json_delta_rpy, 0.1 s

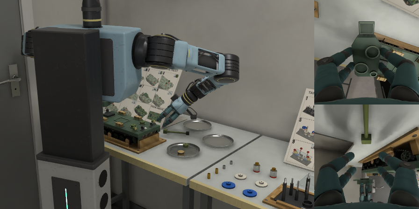R 471 -101 846, -9 71 -69, -99 -13 0, 48, tips 18 -32 131, 19 32 131, -19 32 131, -19 -32 131. L 450 180 919, 1 0 -100, -5 -100 0, 49, tips 19 32 130, 19 -33 131, -19 -33 131, -19 32 131. Base. Camera -1106 -678 1449, 89 34 -30, 36 -93 0

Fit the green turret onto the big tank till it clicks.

{"right": {"grip": 0.44}, "left": {"position": {"x": -7.6, "y": -10.7, "z": 2.1}, "rotation": {"roll": 0.2, "pitch": -0.4, "yaw": -9.4}, "grip": 0.30}}
